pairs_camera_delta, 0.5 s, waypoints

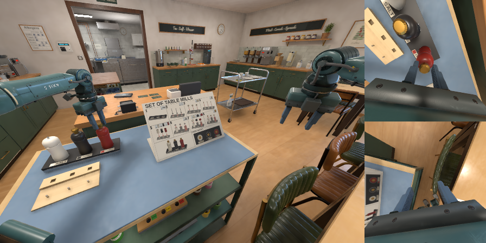R 413 5 445, 10 77 62, 83 29 -48, 62. L -386 13 567, 1 86 51, 26 -50 83, 34. Base. Camera 1310, 0 -86 -51

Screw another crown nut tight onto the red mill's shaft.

R: position x=+0 y=+0 z=+0 | L: position x=-1 y=+0 z=+0 rotation rx=+0.0 ry=-9.9 rz=-5.8 grip=-34
